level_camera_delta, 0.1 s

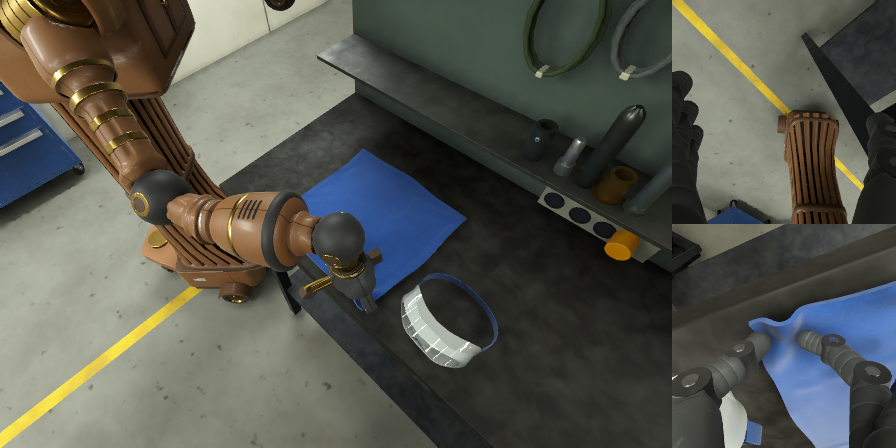R 1 677 291, 12 99 6, -46 0 89, 19, tips 0 -19 145, 23 102 129, 0 18 146, -23 99 132. L 131 583 1103, 0 100 0, -2 0 -100, 126, tips 0 76 145, 23 -74 147, 0 -74 147, -23 -74 147. Camera 696, -6 83 56, 100 7 0

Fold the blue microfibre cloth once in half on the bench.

R498503502500500500493t500504500i500500500m500496500r500504497 L501500500
